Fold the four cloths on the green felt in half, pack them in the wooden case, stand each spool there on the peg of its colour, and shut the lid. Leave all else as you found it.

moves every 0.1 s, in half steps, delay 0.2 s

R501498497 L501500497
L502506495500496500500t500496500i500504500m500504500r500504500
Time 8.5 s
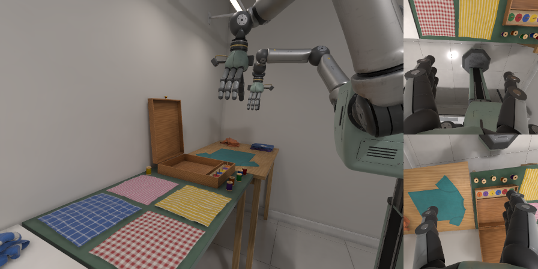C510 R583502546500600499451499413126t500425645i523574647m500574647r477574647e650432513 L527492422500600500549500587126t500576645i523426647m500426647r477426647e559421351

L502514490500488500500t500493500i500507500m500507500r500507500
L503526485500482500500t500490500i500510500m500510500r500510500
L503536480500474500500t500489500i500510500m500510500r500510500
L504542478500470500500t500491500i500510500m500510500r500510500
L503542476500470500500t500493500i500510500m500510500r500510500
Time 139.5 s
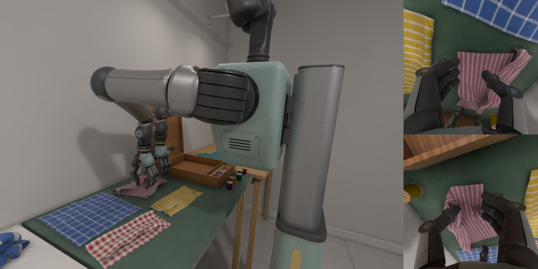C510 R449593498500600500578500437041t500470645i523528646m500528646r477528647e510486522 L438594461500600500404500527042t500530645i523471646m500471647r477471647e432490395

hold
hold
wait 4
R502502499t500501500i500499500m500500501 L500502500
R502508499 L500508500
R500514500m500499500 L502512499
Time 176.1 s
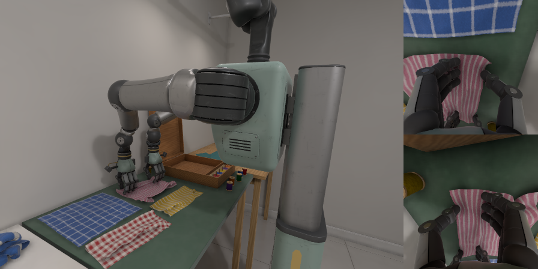C510 R440603501502600499586498448041t500470644i523528646m500528646r477528646e501492515 L414604468501600499419501559038t500528644i523472646m500472647r477473646e439498406

L504506495498500496500
L503506496497500495500t500504501m500499500
L503506496496500493500
hold
L503508496498500496500t500505502
hold
L504508495
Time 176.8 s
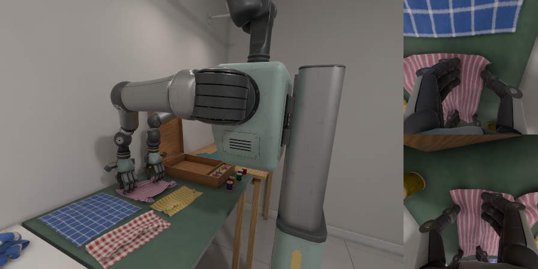C510 R440603501501600499586498448040t500471645i523528646m500528646r477528646e501492515 L414603468503600498419504559039t500528644i523472646m500472647r477473646e440499407

Lt500506502
Rt500499500 Lt500506502
hold
Rt500502500i500499500m500499500r500499500 Lt500502501i500501500m500502500r500501500
Rt500505500i500495500m500495500r500496500 Lt500496500i500505500m500505500r500504500
hold
Rt500505500i500496500m500495500r500496500 Lt500496500i500505500m500505500r500504500
Rt500506499i500496500m500495500r500496500 Lt500496500i500505500m500505500r500504500
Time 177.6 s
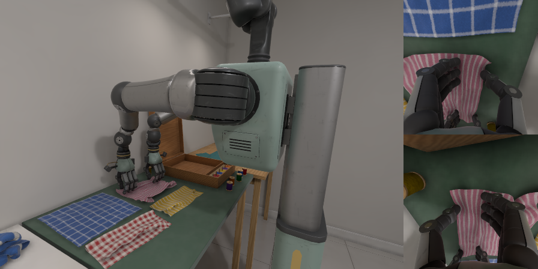C510 R440603501501600499586498448038t500471645i523527646m500527646r477527646e501492515 L413603468503600498419504559036t500527645i523473646m500473647r477474646e440499408

Ri500496500m500495500r500496500 Li500505500m500505500r500504500
Rt500505500i500496500m500495500r500496500 Li500505500m500505500r500504500
Rt500505500i500496500m500495500r500496500 Li500505500m500505500r500504500
Ri500496500m500495500r500496500 Lt500496500i500505500m500505500r500504500
Rt500505500i500496500m500495500r500496500 Li500505500m500505500r500504500
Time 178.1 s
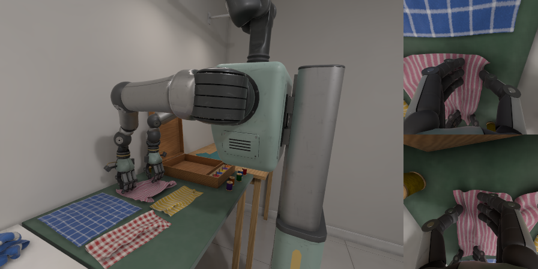C510 R440603501501600499586498448026t500476645i523520646m500520646r477521646e501492515 L413603469503600498419503559027t500525644i523481646m500481647r477480646e440499408

Rt500505500i500496500m500495500r500496500 Li500505500m500505500r500504500
Rt500505500i500496500m500495500r500496500 Lt500496500i500505500m500505500r500504500
Rt500505500i500496500m500495500r500496500 Li500505500m500505500r500504500
Rt500505500i500496500m500495500r500496500 Lt500496500i500505500m500505500r500504500
Rt500505500i500495500m500495500r500496500 Li500505500m500505500r500504500
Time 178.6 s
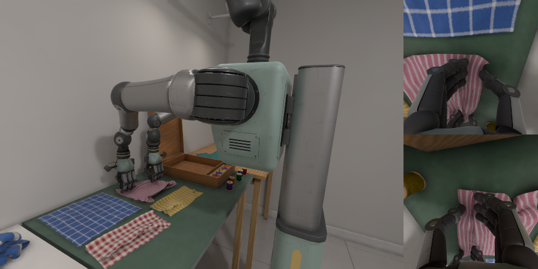C510 R440603501501600499586498448013t500481645i523514646m500512647r477516646e501492515 L413603469503600498419503559019t500525645i523488647m500488647r477485646e440499408

Rt500505500i500495500m500495500r500495500 Lt500495500i500505500m500505500r500504500
Rt500505500i500495500m500495500r500495500 Li500505500m500506500r500505500
Rt500505500i500495500m500495500r500495500 Li500505500m500506499r500505500
Rt500506500i500495500m500494500r500495500 Lt500495500i500505500m500506499r500505500
Rt500507499i500495500r500495500 Lt500495500r500505500
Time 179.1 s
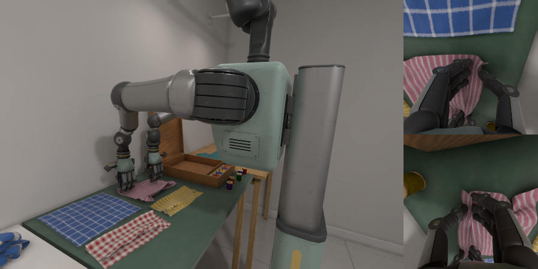C510 R440603501501600499586498448002t500486645i523508647m500506647r477510647e501492515 L413603469503600498419503559011t500523645i523495647m500494647r477491646e440499408

Rt500502499i500495500m500498499r500495500 Lt500495500m500502500r500505500
Ri500496500r500494500 Lt500495500r500505500
Rt500511496i500497498m500492497r500497498 Lt500494500r500503500
Rt500523489i500491495m500486494r500491495
Rt500533480i500486491m500479490r500486491 Lt500494500
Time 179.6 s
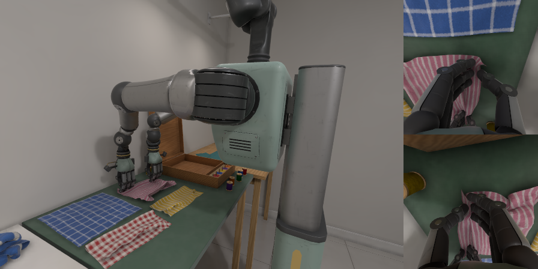C510 R440603501502600499586498448001t500487646i523502647m500506648r477504647e501492515 L413603469503600498419503559003t500521645i523500647m500500646r477498647e440499408

Rt500534477i500486492m500477488r500486492 Lt500494500
Rt500532478i500491495 Lt500493499
Rt500530480i500497499r500493496 Lt500493499
Lt500493499
Lt500497499
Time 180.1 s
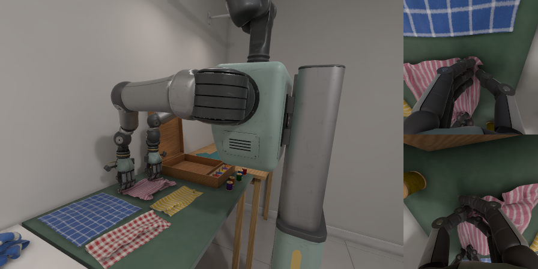C510 R440603501501600499586498449000t500494644i523487638m500509648r477494642e501492515 L413603469503600498419503559001t500518646i523500647m500499647r477500647e440499408

Lt500485494i500507497m500508497r500507497
Lt500474486i500513493m500514493r500513493
Lt500466479i500517490m500519489r500517490
Lt500468480r500513492
Lt500473483i500505497
Lt500476485r500505497
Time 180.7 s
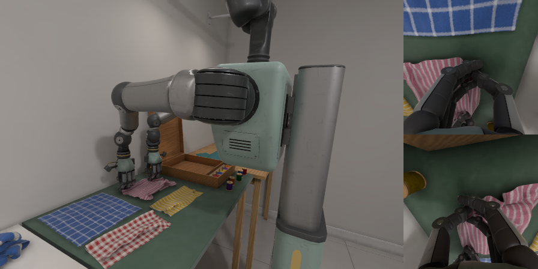C510 R440603501501600499586498449000t500494643i523487639m500509649r477494642e501492515 L414603469504600498420504559000t500507642i523515638m500496647r477511641e440499408

Lt500480487
hold
Lr500505497
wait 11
R504498498502502499500 L505502493
R504492498 L507496496499498503500
R502482499501504502500m500473487 L506484499
R499472498501506502500 L506474499502498504500
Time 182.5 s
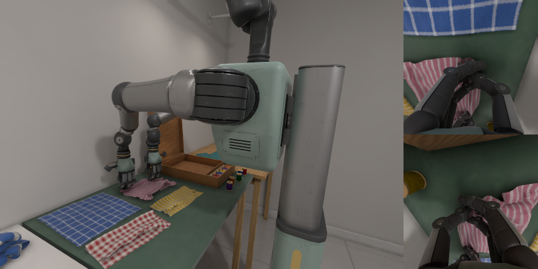C510 R440603501502600499586498448000t500495643i523487639m500510649r477494642e501492515 L414603469504600498420505559000t500504640i523516638m500495648r477511641e441499408

R500468500501504502500m500471486r500493496 L506470499
R501470497500504500500t500524483 L503468496501498502500
R500472500 L503472496501498502500
R500476500500502500500 L503476496t500479486
R501482497 L503482496t500476485
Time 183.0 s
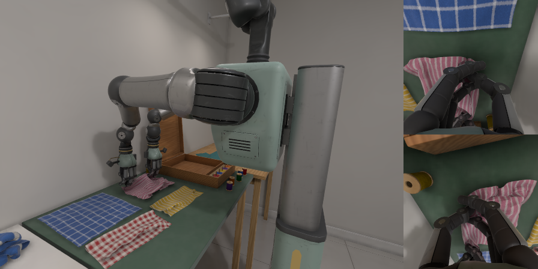C510 R439596501501600499584499445000t500499641i523487639m500512650r477493641e503487516 L415596469502600499419502558000t500504641i523516638m500494649r477512640e438493405

R502486499500502500500 L503486496
R502492499 Lt500477484m500525487
hold
Rm500469485r500498499
Ri500499500r500499500 L501498497501500502500t500482487m500528486
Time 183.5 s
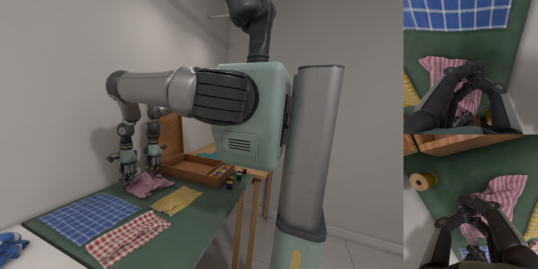C510 R439592501501600499583499444000t500501641i523487639m500513650r477490639e504486517 L415593469501600499418502558000t500498640i523516638m500491650r477515639e438491405

hold
Lt500509505i500480509m500506497r500480509
hold
hold
Rr500499500
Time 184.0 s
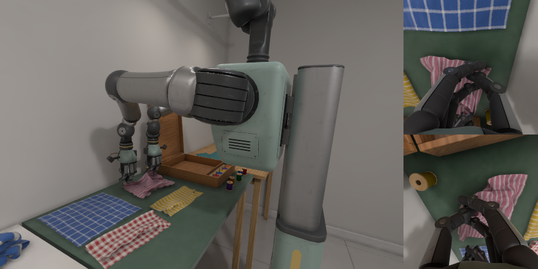C510 R439592501501600499583499444000t500502640i523486639m500513651r477488638e503486517 L415593469500600499418501558000t500500641i523513640m500490650r477513640e438491404

Rt500521485i500498499 Lt500503501
Rt500522485r500497499
Rr500497500
Rt500522485 Lt500493496i500503499m500506497r500503499
Lt500477486i500511494m500515492r500512494
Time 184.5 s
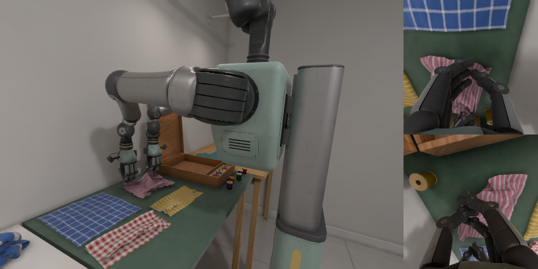C510 R439592501501600499583499444000t500503640i523485638m500515651r477487638e503486517 L415593469501600499418501558000t500509646i523497646m500493648r477496647e438491404

Lt500473483i500514493m500517491r500514493
Lt500479487i500509495m500516492r500509495
Lt500489493i500500501m500514494r500499500
Lt500498498i500493504m500511496r500493504
Rt500521483 Lt500503500i500491504m500508497r500491504
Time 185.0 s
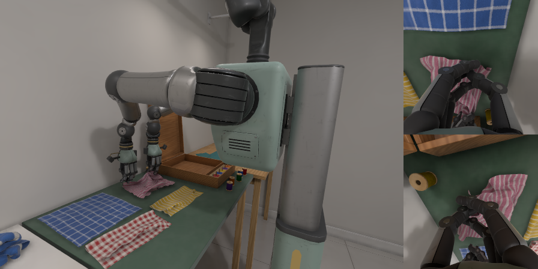C510 R439592501501600499583499444000t500504641i523484638m500517652r477484638e503486517 L415593469501600499418501558000t500500641i523508641m500490648r477508641e438491404

Lt500506501i500492503m500505498r500492504
hold
R502500499 L503500496t500508501i500491502m500498499r500491502
R502502499 L505500497t500518502i500480503m500485501r500481502
R502506499 L505502497501502497500t500525501i500475501m500480500r500477501
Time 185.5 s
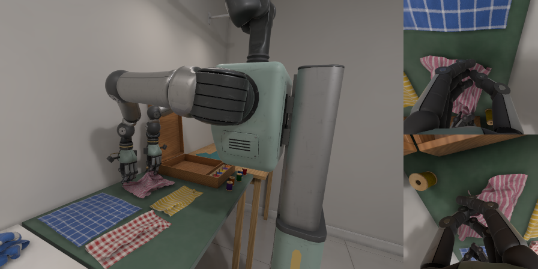C510 R439592501501600499583499444000t500505641i523484638m500517652r477484638e503486517 L415593469501600499418501558000t500507643i523499645m500492648r477499646e438491404

R500510500 L505502497t500521501m500479500r500481500
R500510500 L505502497500502500500i500486499r500485499
R502510499t500521484 L508502498500502500500
R502510499 L508502498500502500500r500495500
R502510499 L507502496500502500500t500501500
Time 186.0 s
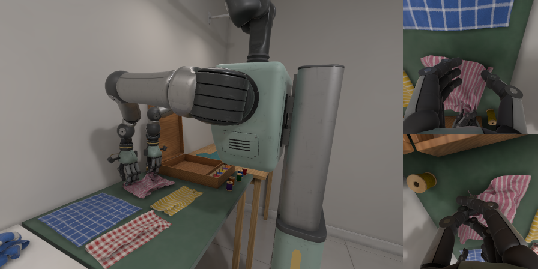C510 R439594501501600499583499444000t500505641i523484638m500517652r477484638e503487516 L416594469502600499419502559042t500531645i523473647m500471648r477474647e438491404

R502508499m500464483 L505504497499502498500t500499500m500501499
R500508500 L505504497499502498500t500499500
R500508500 L505502497500502500500
R502506499e490502489 L505500497500502500500
R501504497 L504500495500502500500
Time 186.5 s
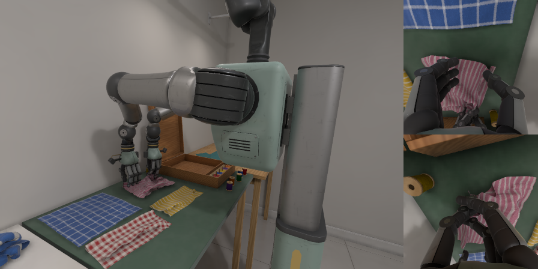C510 R439597502501600499583499444000t500506641i523484638m500518652r477484638e503489516 L418595470502600499420503560046t500533645i523469646m500469647r477469647e438492405

R501502497 L504500495
hold
hold
hold
hold
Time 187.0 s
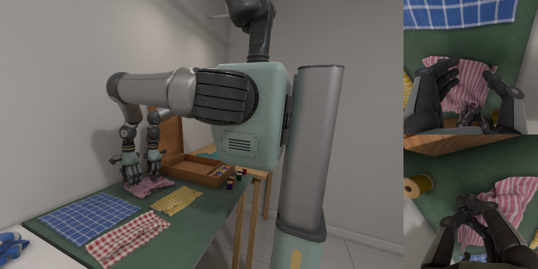C510 R439599502501600499583499444000t500505641i523484638m500518652r477484638e502489515 L418596470502600499421503561046t500533645i523469646m500469646r477469647e438492405

Le506492508
Le510484511
Le514482513
L500498500t500498500i500502500m500502500r500502500e515482515
L495498507t500497500i500501500e513496516
L492498515501502502500t500492498i500504499m500504499r500504499e512516519
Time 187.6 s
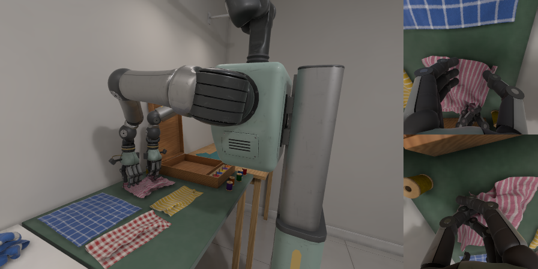C510 R439599502501600499583499444000t500506641i523484638m500518652r477484638e502489516 L418596469502600498421503561046t500533645i523469646m500469646r477469647e440488406

L489500522502504504500t500498500i500501500m500501500r500501500e519526524
L486500525502504504500t500501500e525522530
L490500523502504504500
L493500522504504503500m500499500
L496506518504504503500
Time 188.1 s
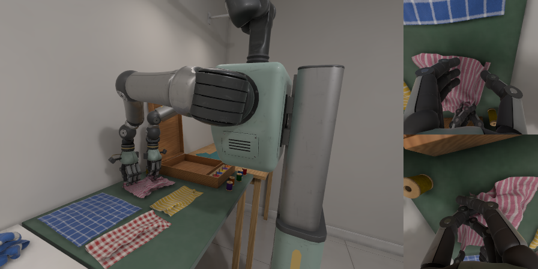C510 R439599502501600499583499444000t500505641i523484638m500518652r477484638e502489516 L415596475501600499422501563039t500529644i523471646m500472646r477472646e444490411

L498508514
L500518509
L503526505501500502500
L503524501e513538511
L503518496e508536507
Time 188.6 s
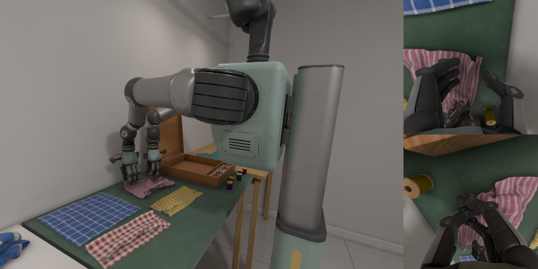C510 R439599502501600499583499444000t500506641i523484638m500518652r477484638e502489515 L414598480499600501424499565042t500530645i523471646m500471646r477471647e448495416

L502514495e508530507
L502510495e508522507
hold
L502504495
hold
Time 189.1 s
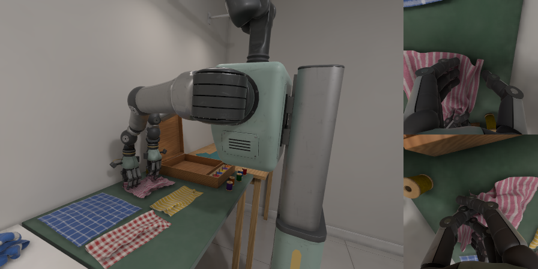C510 R439599502501600499583499444000t500506641i523484638m500518652r477484638e502489516 L414603481498600501424498565042t500530645i523471646m500471646r477471646e450501417

Lr500499500
L502502495500500500500t500499500i500501500m500501500r500502500
L500500496499500498500t500496500i500504500m500504500r500504500
L498498496499500498500r500504500
L501496497499500498500t500496500i500504500m500504500r500504500
Lt500496500i500504500m500504500r500504500
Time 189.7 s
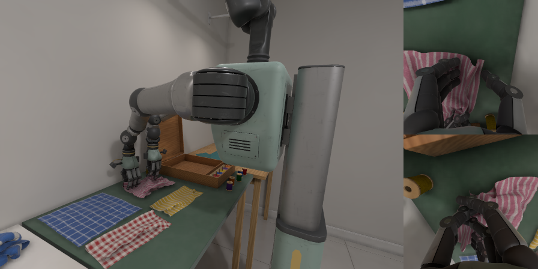C510 R439599502501600499583499444000t500506641i523484638m500518652r477484638e502489515 L414603481500600500424500565038t500529645i523473646m500473646r477473646e451502418

Lt500496500i500504500m500504500r500504500
Lt500496500i500504500m500504500r500504500
Lt500496500i500504500m500504500r500504500
Lt500496500i500504500m500504500r500504500
L502498495t500496500i500504500m500504500r500504500
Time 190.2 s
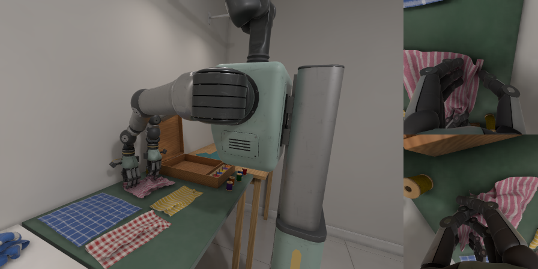C510 R439599502501600499583499444000t500506641i523484638m500518652r477484638e502489516 L414603481500600500424500565026t500523644i523479646m500479646r477480646e452503419

Lt500496500i500504500m500504500r500504500
Lt500496500i500504500m500504500r500504500
Lt500496500i500504500m500504500r500504500
Lt500496500i500504500m500504500r500504500
Lt500496500i500504500m500504500r500504500
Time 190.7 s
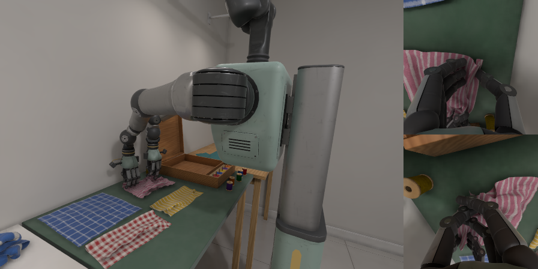C510 R439599502501600499583499444000t500506641i523484638m500518652r477484638e502489516 L414603481500600500424500565016t500518644i523484646m500484646r477485646e452503419

Lt500496500i500504500m500504500r500504500
Lt500496500
Lt500493498i500503499m500503499r500504499
Lt500482491i500509496m500509496r500510496
Lt500476486i500514494m500514494r500514494
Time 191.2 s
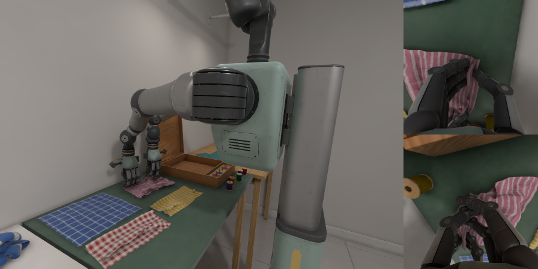C510 R439599502501600499583499444000t500506641i523484638m500518652r477484638e502489516 L414603481500600500424500565004t500512644i523490646m500490646r477490646e452503419

Lt500482490i500510496m500511496r500510496
Lt500487493i500503499m500511496r500504499
Lt500491496i500499501m500511496r500499501
Lt500495498i500497502m500510497r500497502
Lt500497500i500496503m500509498r500496502
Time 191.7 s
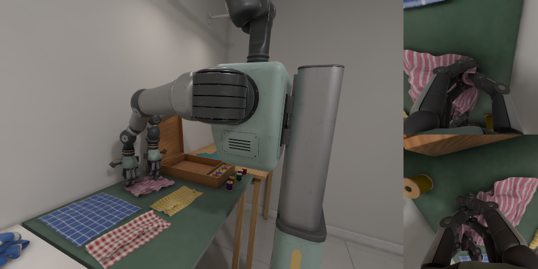C510 R439599502501600499583499444000t500506641i523484638m500518652r477484638e502489515 L414603481500600500424500565000t500504641i523500642m500488647r477501642e452503419

Lt500499500i500496502m500508498r500496502
L503496492t500501501i500496502m500507498
Lt500501501m500506498r500498501
L502498495t500502501r500498501
Lt500502501i500498501m500504499r500498501
